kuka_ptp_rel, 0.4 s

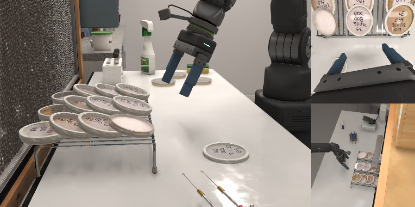R joints -45 22 101 -24 38 47, 436 333 119, 43 7 -90, 24 -97 4, 110. Camera 537 1130 304, -6 -96 -28, -100 7 -1

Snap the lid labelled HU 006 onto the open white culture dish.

PTP_REL {A1 -9.32, A2 5.87, A3 -3.89, A4 2.47, A5 2.71, A6 6.06}
